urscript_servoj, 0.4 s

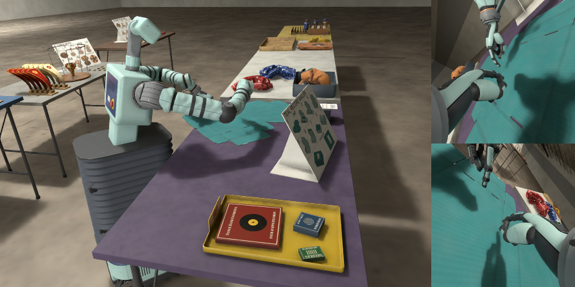R joints 74 43 -49 81 104 -73 -4, 606 -71 41, 1 1 -100, 35 94 1, 0, tips 27 66 80, 25 92 102, 4 34 54. L joints 71 56 -63 128 60 -82 86, 488 69 52, 11 -5 -99, -87 48 -12, 0, tips 27 -66 79, 25 -92 102, 5 -34 53. Torso joints 154. Base. Camera -257 -1576 698, 38 82 -43, 89 -45 -6
servoj([1.2855, 0.7439, -0.8635, 1.4196, 1.8207, -1.2788, -0.0770]) # right
rq_move(255) # right
set_thumb([0.027, 0.066, 0.080]) # right
set_index([0.025, 0.092, 0.102]) # right
set_middle([0.004, 0.034, 0.054]) # right
servoj([1.2472, 0.9808, -1.0965, 2.2425, 1.0522, -1.4374, 1.5046]) # left
rq_move(255) # left
set_thumb([0.027, -0.066, 0.079]) # left
set_index([0.025, -0.092, 0.102]) # left
set_middle([0.005, -0.034, 0.053]) # left
set_torso([0.154])
set_base([0.000, 0.000, 0.0000])

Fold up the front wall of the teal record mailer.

servoj([1.3039, 0.7178, -0.8728, 1.4055, 1.8470, -1.3062, -0.0938]) # right
set_thumb([0.027, 0.066, 0.079]) # right
set_index([0.024, 0.091, 0.102]) # right
servoj([1.2550, 0.9513, -1.1099, 2.2857, 1.0653, -1.5220, 1.5898]) # left
set_index([0.024, -0.093, 0.102]) # left
